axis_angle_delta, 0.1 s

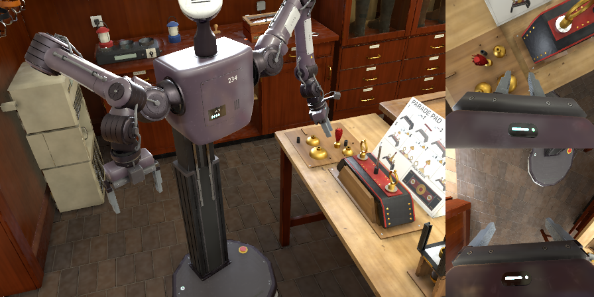R 284 -394 408, 0 0 -100, 0 100 0, 110. L 146 510 155, 34 25 -91, 58 -81 0, 37. Base. Camera 1049 -622 1061, -69 45 -57, 59 81 -7

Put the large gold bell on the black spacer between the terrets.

right position: 0.0 0.0 0.0
left position: -3.2 0.6 -3.0; rotation: -0.02 0.00 -1.00 3.8
base: 0.0 0.0 0.0
